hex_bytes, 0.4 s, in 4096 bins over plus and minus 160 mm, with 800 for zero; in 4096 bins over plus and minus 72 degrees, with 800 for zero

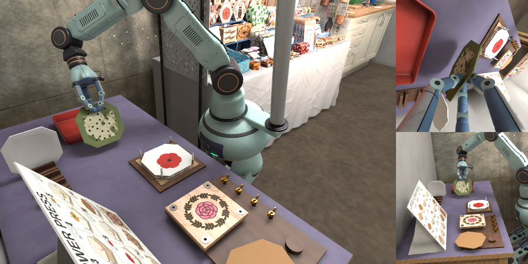R -347 421 789, 38 79 -48, 49 -62 -62, 0, tips 0 -7 148, 6 6 147, -7 6 146. Base. Camera 560, 1 54 84, 100 -1 0

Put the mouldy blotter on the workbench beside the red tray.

7FD6578CC76B809801FFF800800800800800800800800800800800800
